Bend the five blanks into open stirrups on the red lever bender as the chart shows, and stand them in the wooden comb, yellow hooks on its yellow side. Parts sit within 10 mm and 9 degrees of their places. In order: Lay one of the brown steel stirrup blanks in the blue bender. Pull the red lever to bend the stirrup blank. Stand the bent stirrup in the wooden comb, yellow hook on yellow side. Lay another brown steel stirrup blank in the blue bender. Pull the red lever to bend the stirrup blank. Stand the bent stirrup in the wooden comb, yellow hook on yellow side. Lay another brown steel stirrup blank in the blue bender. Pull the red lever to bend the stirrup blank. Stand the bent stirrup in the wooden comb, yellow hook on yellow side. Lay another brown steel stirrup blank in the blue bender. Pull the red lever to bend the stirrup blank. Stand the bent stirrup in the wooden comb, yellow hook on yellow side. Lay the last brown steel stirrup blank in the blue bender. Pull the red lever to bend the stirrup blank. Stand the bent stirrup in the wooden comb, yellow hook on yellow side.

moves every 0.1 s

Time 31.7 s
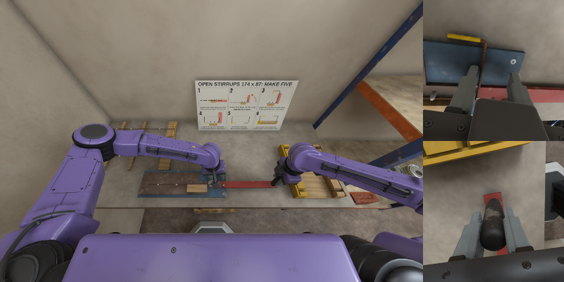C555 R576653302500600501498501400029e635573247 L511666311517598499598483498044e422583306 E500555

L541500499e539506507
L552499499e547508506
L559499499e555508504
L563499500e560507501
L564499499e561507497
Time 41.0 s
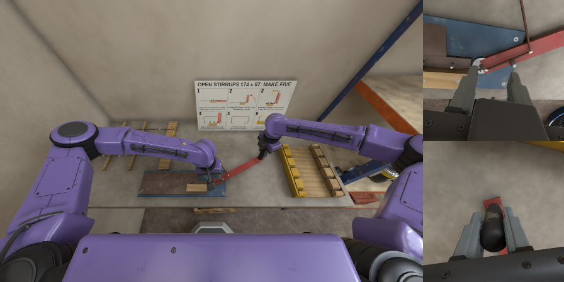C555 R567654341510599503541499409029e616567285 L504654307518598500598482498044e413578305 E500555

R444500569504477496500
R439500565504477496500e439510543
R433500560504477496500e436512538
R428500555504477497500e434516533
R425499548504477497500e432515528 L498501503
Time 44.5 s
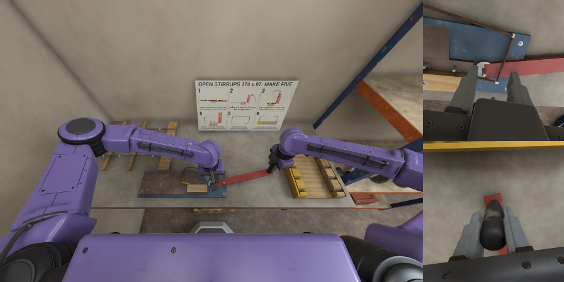C555 R576653315503600501512501401029e632568261 L506656307509600499600491498044e421577306 E500555

R503500449499515503500 L509509501500500510500
R501500468 L505506500
R500500483
hold
L500500501
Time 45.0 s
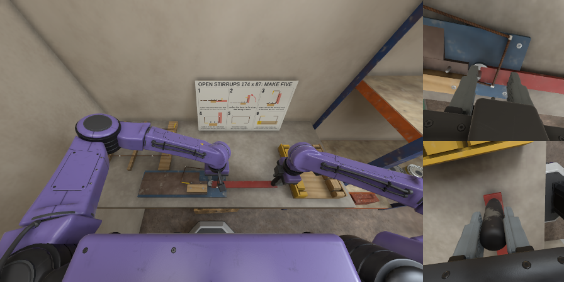C555 R576653302501600501498501400029e635573248 L508659307501600499600499498044e429576308 E500555

hold
hold
R499500499499500500512 L502502502501502500482
R498500499 L504504505501505500500e503508500
R488499500 L506508508500509501500
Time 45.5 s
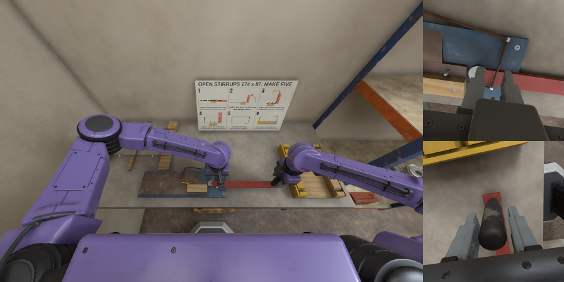C555 R576653301501600500498500400041e635573248 L509659308500600500600500496026e429576308 E500555

R477498500 L508510511500511500500
R467497500e491492534 L507514510500510500500
R464497500 L506516508500507500500
R472497500 L503517504
R483498500 L502516502
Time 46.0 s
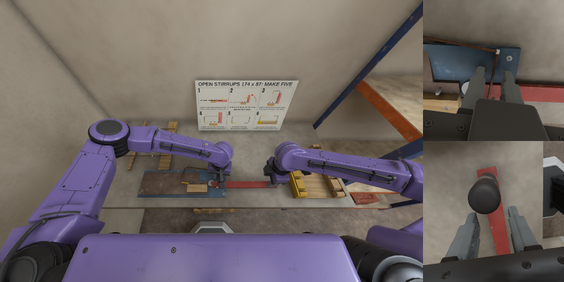C555 R565652301501600500498500400041e632569260 L512665311500600500599500485026e433581308 E500555

L501511501
L500507500
hold
hold
hold
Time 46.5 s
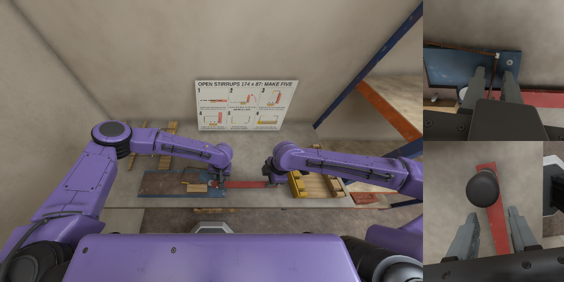C555 R564652302501600500498500400041e631569262 L511667312500600500599500485026e433582308 E500555

hold
L500499500500500500474
hold
hold
hold
R499500501501500500500
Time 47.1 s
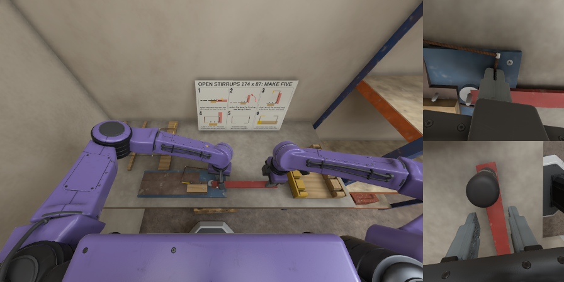C555 R564652302501600500498500400041e631569261 L511667312500600500599500485003e433582308 E500555

R493499507504500500500 L500498499497499500500
R486499515508500500500 L499496499493499501500
R475498525513500500500 L498492498486497501500e499505499
R465497532518500500500 L497490498481496502500
R458496533522500500500 L497488499477496502500
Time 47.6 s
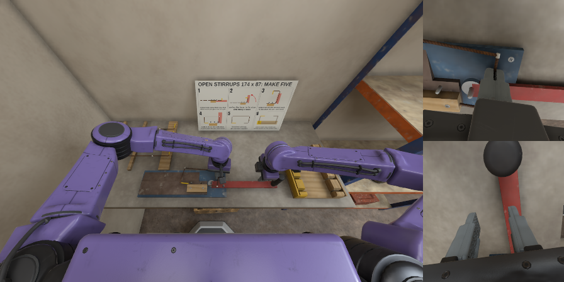C555 R558652308501599511498511401041e628567269 L511666311499599488599500487003e433583308 E500555

R454495531524500500500e473499542 L497487503476496502500
R453495526525499501500e467502542 L497485517475495502500
R452495522525499501500e465504542 L496485531475495503500
R452494520526499501500 L496485541476495502500
R451493517526500501500 L496486544478496502500
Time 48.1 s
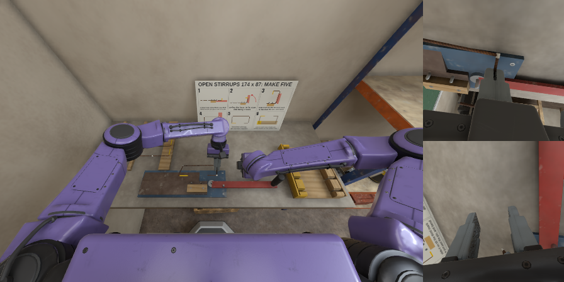C555 R538650320502589546499546411041e615567286 L509660320497588453600501494003e439585308 E500555

R451493515526500501500 L496489537483497501500
R451492512525500501500e448515537 L497491528487497501500
R453494508522499501500 L498494516
R454496505517499501500 L499497508497499500500
R455499501511499501500
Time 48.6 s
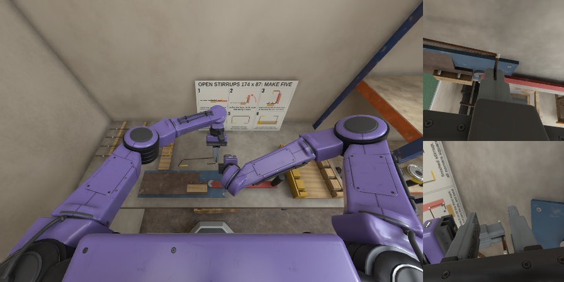C555 R520648324502572570499570428041e595572301 L509657329497581441600501497003e452587307 E500555

R456502498
R461504496e459513512
R468504495e467512508
R480503496
R490501498
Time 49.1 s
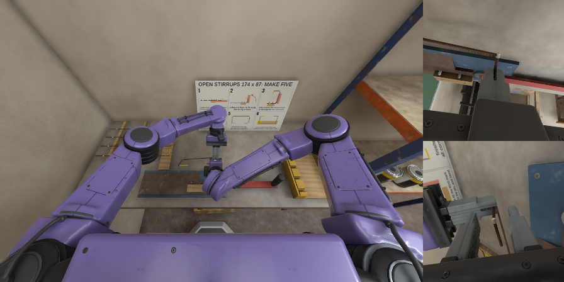C555 R508649323502570572499572430041e580576306 L509657329498581441600501497003e452587307 E500555

hold
hold
hold
R499500500500500500460
R500500500500500500460
R500500500500500500461
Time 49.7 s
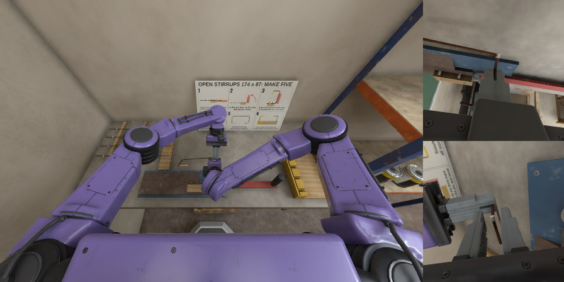C555 R506650323502570572499572430008e579577306 L509657330498581441600501497003e452587307 E500555

hold
hold
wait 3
L500500499500500500523
hold
hold
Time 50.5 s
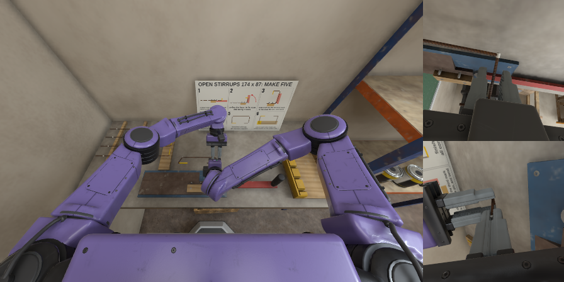C555 R507650323502570572499572430003e579577306 L509657329497581441600501497026e452587307 E500555

hold
L500496504501501500500
L500489510504503499500
R505499500 L495483515509507498500e491488504
R516497501498500500500 L485479518514511497500e473483505
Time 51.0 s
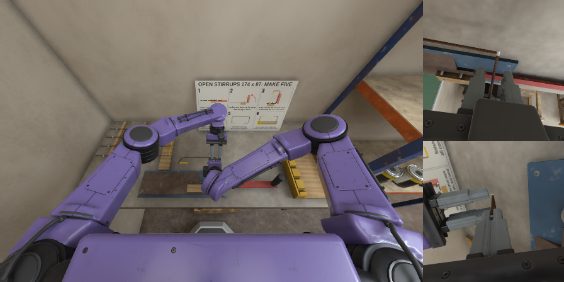C555 R507650323502570572499572430003e579577306 L508655332497583444600500494026e452586307 E500555

R532495504494500500500 L470483516518513497500
R549494507491500500500e560483480 L455490510520515496500
R562492509488500500500e572479469 L444498503520515496500
R570491509487501500500e579480457 L438502499520516496500e419491488
R572489508487501500500e578481447 L437504497520516496500e420495480
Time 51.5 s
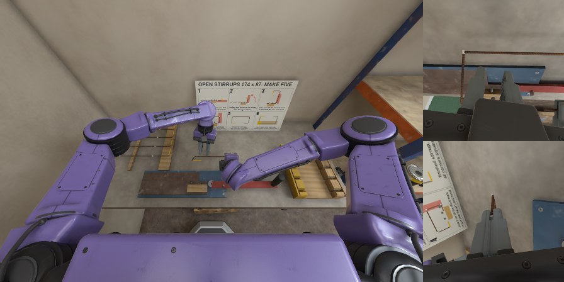C555 R522648325501576564500564424003e601570297 L494651336493594465597499477026e428579308 E500555

R573490506486501500500e573486439 L436504497521516496500e423499474
R573489505486500500500e566491432 L436504498521516496500e427501468
R573489502486500500500e558497427 L436504498520516496500e430502461
R573490499487500500500 L436504499520515496500e434504455
R574490495487500500500 L437503501520515496500e437505448
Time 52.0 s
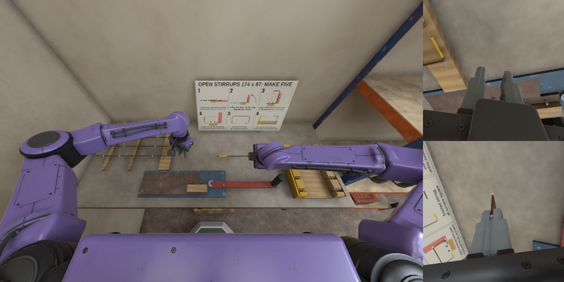C555 R554643327501588547500547412003e627567271 L466653336495600497589503455026e398580295 E500555

R574490492486501500500 L438503502518516497500
R574489490486501500500 L439503502513519498500
R574489489486501500500 L441503501507521499500
R574490489486500500500 L442503501502523500500
R575490489486500500500 L444503502499524501500
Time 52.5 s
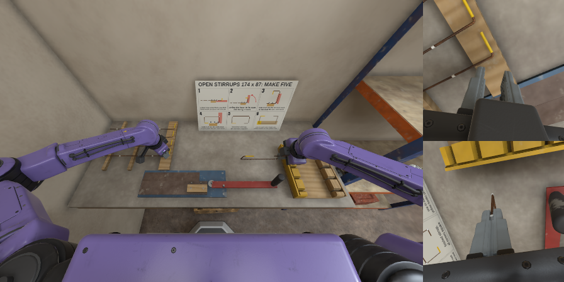C555 R583639324501595531499531405003e636573243 L443654337501599515575509435026e380580276 E500555

R575490491485500500500 L444504502497525502500e483498470
R576490492485500500500 L444503503496526503500e487499475
R576489492485500499500 L444504504496526503500e490500479
R575490489485500499500 L444503505496526503500
R573491482485500499500 L444504505496526503500
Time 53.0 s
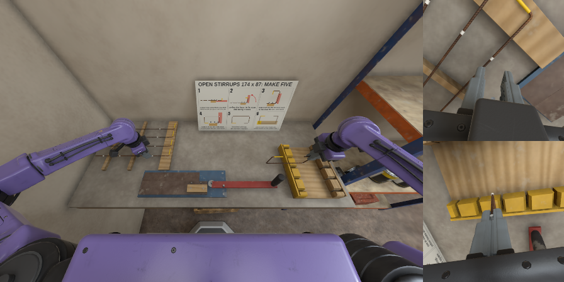C555 R610635320500599514499514401003e636578232 L423656338502599510551507414026e374579266 E500555

R568493471487500499500 L444503506496526502500
R560496458 L444503506496526502500
R549500447495500499500 L445502505496526502500
R537503440 L447502505496525503500
R527504443 L454502504497522503500
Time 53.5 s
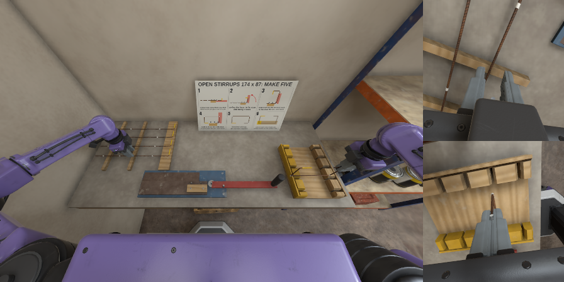C555 R634634304500600501499501400003e633585219 L399657341502600503515502401026e373578263 E500555

R519504454 L463502503497517502500
R513503469 L475502503498511501500
R507502483 L486501502499506501500
hold
hold
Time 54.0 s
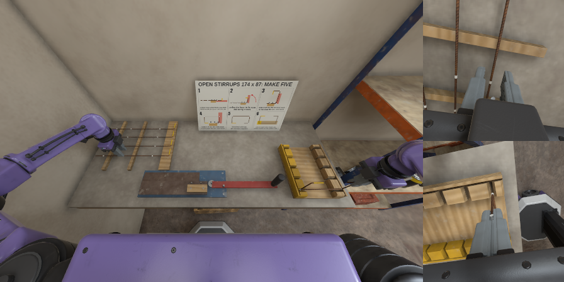C555 R640635291500600500499500400003e629589208 L389657342500600500498500400026e373578263 E500555

hold
L500500500
hold
R503502500 L500504500
R507506501 L499510499
R509512502 L499515499
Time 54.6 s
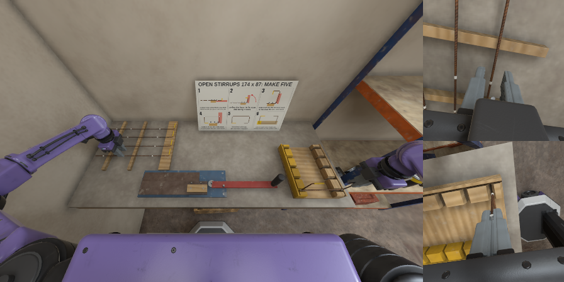C555 R641636291500600500499500400003e629589208 L389659342500600500498500400026e373578263 E500555

R507517502 L499519499500499500500e502509503
R504521501 L499519499
R502523501 L499518500
R501522500 L499513500
R501520500500500500500
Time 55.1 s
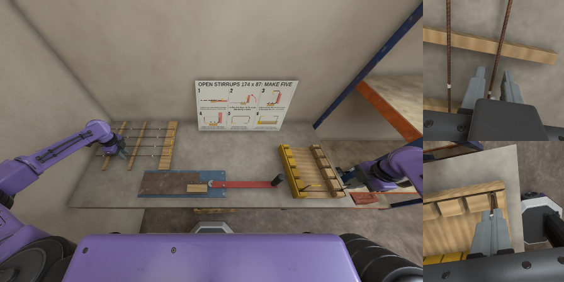C555 R642644291500600500499500400003e629591209 L388665342500600500499500400026e374581265 E500555

R500515500
hold
R500504500
hold
hold
hold
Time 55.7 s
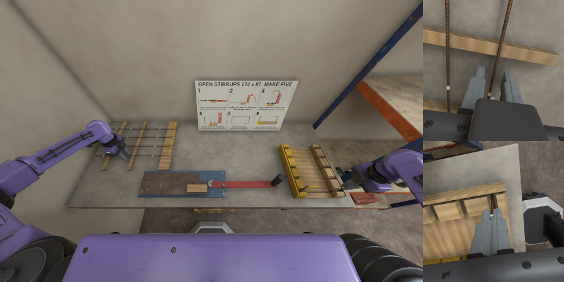C555 R642648292500600500499500400003e629591209 L388666342500600500499500400026e374581265 E500555

R500501500500500500540 L500500500500500500474
R500500500500500500540
R500500500500500500528
hold
R500494499 L500495500
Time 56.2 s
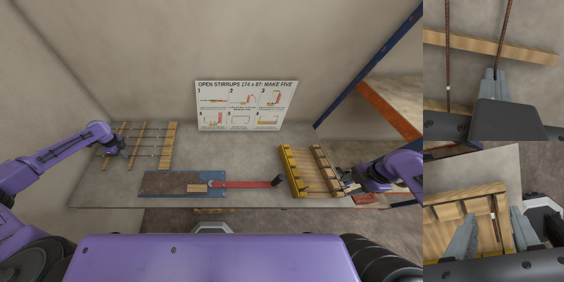C555 R642648292500600500499500400046e629591209 L388666342500600500499500400003e374581265 E500555

R500483499 L500485500
R490473501 L508476496
R474468504 L521470489
R454472507 L537473481
R439483508 L550483474
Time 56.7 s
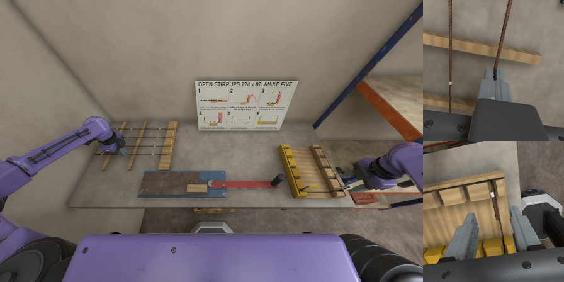C555 R636639293500600500499500400046e630588209 L393658339499600501499501400003e372578262 E500555

R430493510 L558492470
R425499510 L562498468
R424501511 L564500468
R423502510 L565502467499501499500
R423502510 L565501468e504506510
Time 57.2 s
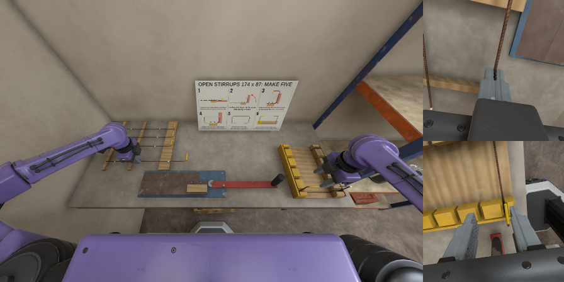C555 R608637297501600500499500400046e633583218 L417656327499600500499500400003e372578260 E500555

R422502510500501501500 L565502467
R428506509 L564501467
R438514508 L564501468
R453525505 L564501468
R469534503 L565502468e519512534
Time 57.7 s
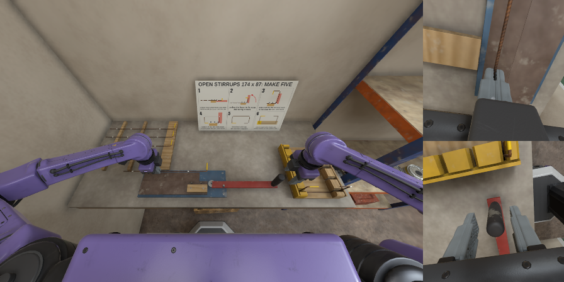C555 R583639301501600500498500400046e636575239 L440657315500600500499500400003e376580268 E500555

R482538502 L564503470
R490536501 L561506473
R495528500 L553508479
R497517500 L542508485
L528506491
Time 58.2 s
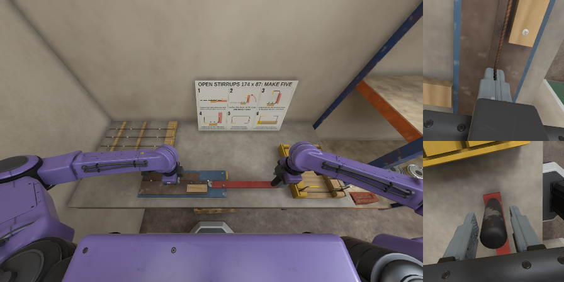C555 R576653301500600500498500400046e635574247 L464659304499600500499500400003e386585283 E500555

L515503495
hold
hold
hold
hold
L501504499
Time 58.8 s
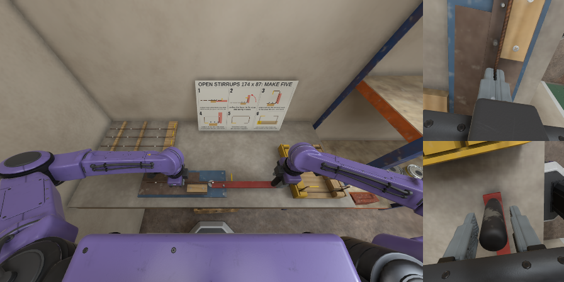C555 R576654301500600500498500400046e635574247 L468660303500600500499500400003e388586286 E500555

L501508499e501507499
L501511499
L501512499
L500512499
L500512500
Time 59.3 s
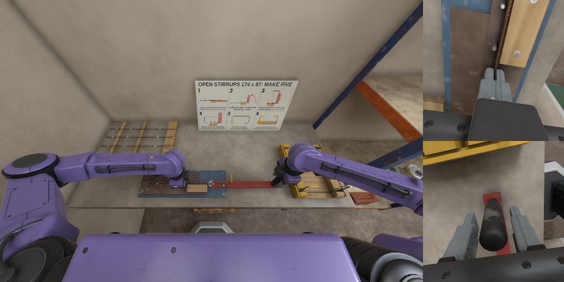C555 R576654302500600500498500400046e635574247 L469665302500600500498500400003e389588286 E500555

L500509500
hold
hold
hold
hold
R500500500500500500482 L500500500500500500540
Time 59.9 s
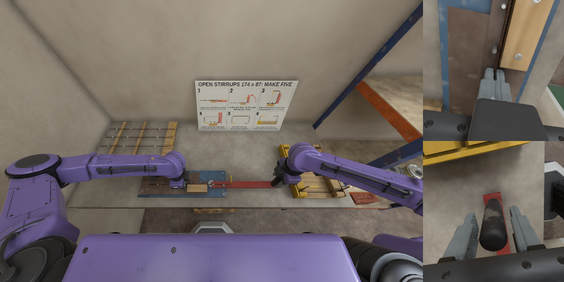C555 R576654302500600500498500400046e635574247 L469666303500600500498500400003e390589286 E500555

L500500500500500500540
L500499500500500500540
R500500500500500500497 L500499500500500500540
L500499500500500500540
L500500500500500500511
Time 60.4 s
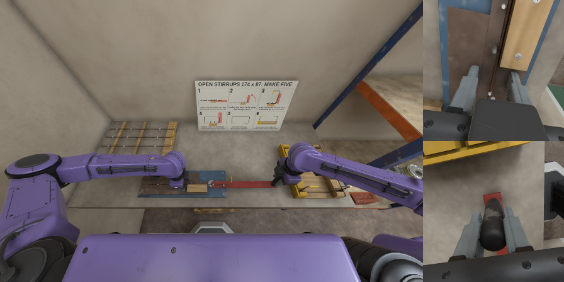C555 R576654302500600500498500400029e635574247 L469666303500600500498500400042e390589286 E500555

hold
hold
R500500507500498499500 L500497500
R500500518500494499500 L500491500
R499500536500489497500 L502481500
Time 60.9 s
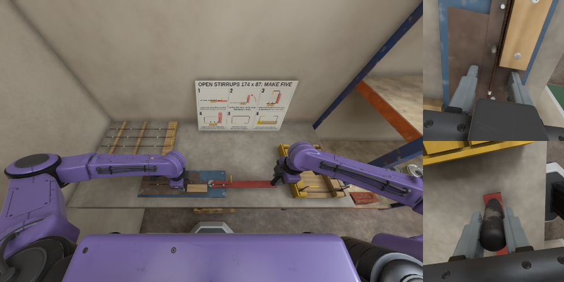C555 R576654303501600500500500400029e635573250 L469665303500600500498500400044e389589286 E500555

R495500554500484496500 L505471501e499488503
R490500573502480495500 L507470502499496500500e501488505
R483500586501478495500 L507478506498491499500
R475500589501477495500 L508489508498485499500
R467500586502477495508 L508495507498482498500
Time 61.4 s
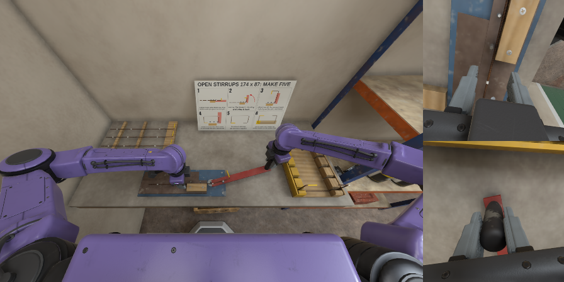C555 R573654326506600501526499403029e625568273 L471656303500600500506500400044e389585289 E500555

R460499580503477495500 L509497505498481498500
R454499575503477496500e446501556 L511498504498481498500
R447499571504477496500e443505551 L512500504498481498500
R441499568504477496500e440508546 L512501505498482498500
R436499563504477496500e436511542 L512501505497481498500
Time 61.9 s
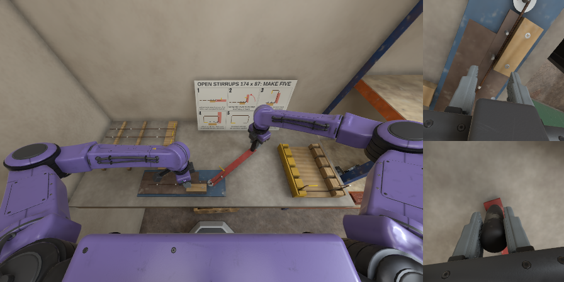C555 R558654353511599507555499416030e605568295 L475654304503600498532498405044e392583292 E500555

R431499557504477496500e436513535 L512501504498481497500
R428499550504477497500 L513501504498481497500
R426499543504477496507 L513501504498482497500e509503506
R422499536505477498500 L513501503498482498500e510502507
R417499531505477498500 L513500503498481498500e509504506
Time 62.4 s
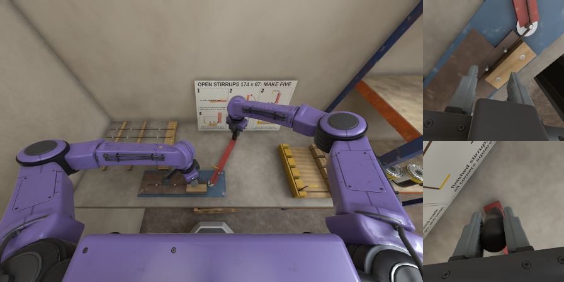C555 R538654370513598514576499435030e581573306 L481654304506600497552494415044e396584294 E500555

R412499525505477498500 L512501504498481498500
R409499518505477497500 L510501504498481497500
R417499511505479498500 L511500504498481497500
R430499505504484499500e446510496 L511500503498481498500
R450499501503490500500e464508496 L512500502498481498500
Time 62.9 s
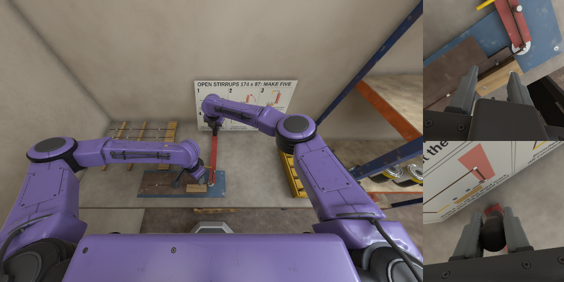C555 R508653379510596524593500463030e557578308 L487654305509599496574490434044e399584297 E500555

R467500499e478507497 L512500502499481498500
R487500498500500500500 L511500503499481498500
R509500498499506501500 L511500503499481498500
R531500495498512501500 L511500503498481497500e509501505
R552500492496518501500 L512500502498481497500e509504504
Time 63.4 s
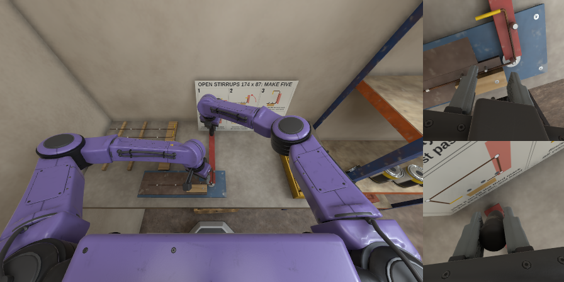C555 R507653378510596525593500463029e558578307 L494654305512599497589487455044e405584298 E500555

R568500487496521502500 L515499501498482498500
R576500481495522502500e563489495 L519499501499482499500
R577500474496522503500 L519498501499482499500
R572500469495522503500 L517499501499482498500
R567500465495522503500 L513499501499482498500
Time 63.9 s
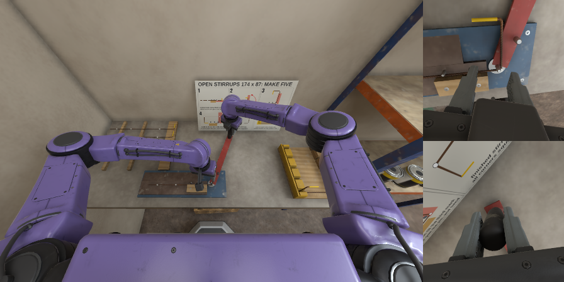C555 R534653371512598517577501437029e582572305 L500654306515599498597485479044e409585301 E500555

R563500460495522503500e560487477 L511499501499484498500
R560500455496522503500e559489472 L509499501499486499500
R557500450496522503500e557491468 L507499500499490499500
R553500446496522503500e556494463 L505500500499493499500
R548500442496522504500 Le502502500
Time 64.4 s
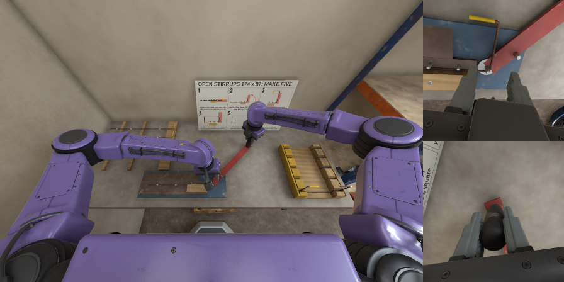C555 R557653354511599508555501416029e606568294 L503654307517598499598483497044e411584302 E500555

R543500439497522504500 L502502501
R538500435497522504500 L504504504
R533500432497522504500 L508507508
R528500429497522505500 L513511513
R522500428498522505500 L513516513e515513503
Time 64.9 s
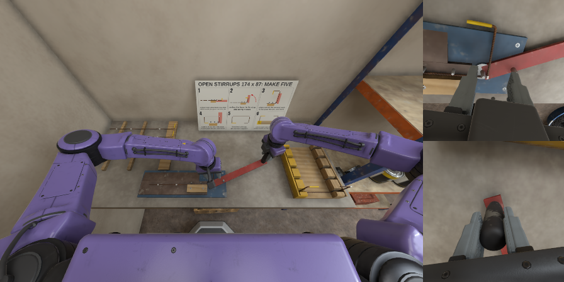C555 R571653332507600503530501404029e625567273 L505655308518598499598482499044e414585303 E500555

R516500426498522505500 L509521509
R510500432498520504500 L504523504
R505500442498516504500 L501522501501500500500
R502500458499511503500 L500519500
L500514500
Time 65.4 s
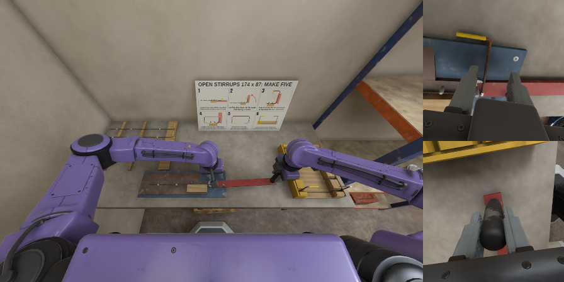C555 R576654304501600501501501400030e635572250 L508664312517598499598483498044e417591303 E500555

R500500489 L504509500
L512504500e511506502
L524502500e522506505
L536500499e534505508
L547499499e545505509
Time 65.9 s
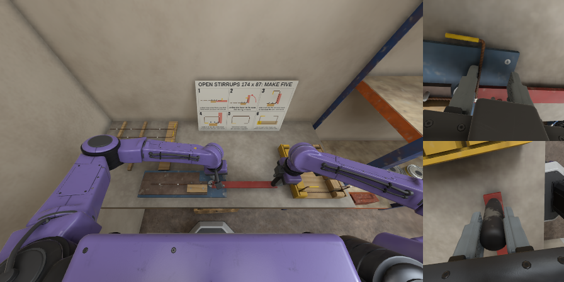C555 R576654302500600500498500400029e635573247 L512667311517598499598483498044e423593304 E500555

L556499499e554505508
L562499499e559507504
L565499499e563504501
L564499499e562505496
L561499499e560503493
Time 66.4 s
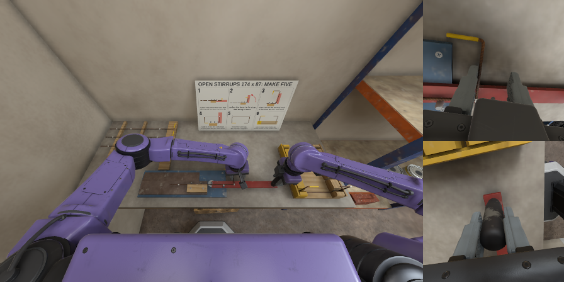C555 R576653301500600500498500400029e635573247 L537667311517599499599483498044e446595305 E500555

L553499499e552504490
R500500499500500500500 L542499499e541503490
L528499499
L515500500
L507500500
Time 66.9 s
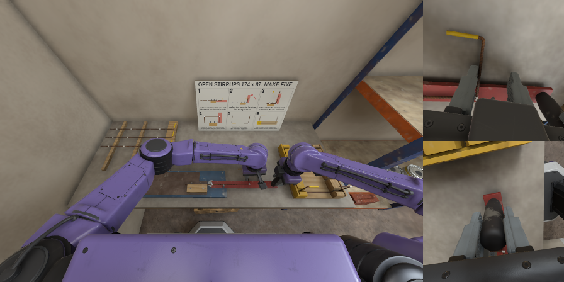C555 R576654301500600500498500400029e635573247 L553667311517599499599483498044e462596302 E500555

hold
hold
hold
hold
R500501500 L498488500
R500501502500499500500 L493477500
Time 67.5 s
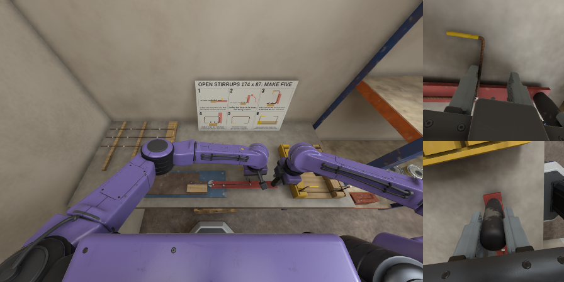C555 R576654301500600500498500400029e635573247 L554667311518598500598482498044e462595302 E500555

R500501513500496499500 L478467499e474483512
R500501527500492498500 L461467497e458483514
R497501546500486497500e486488546 L443475496e442486513
R493501563501482496500e479486559 L432485495e432489509
R487501581502479495500e470485570 L425494496e427492503
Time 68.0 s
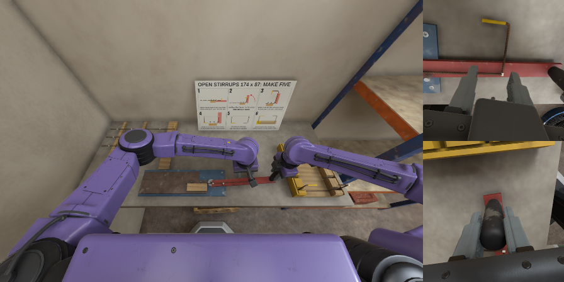C555 R576654309502600500508500400030e632571260 L541655311518598501598482498044e445590309 E500555

R479501590501477495500e461487573 L422500499e425493496
R471500590502477495500e455491570 L423502499e427493490
R463500584502477495500e450495566 L427501497e432494485
R457500578503477495500e447500560 L440500496e444495484
R451500573504477496500 L454500497e460496486
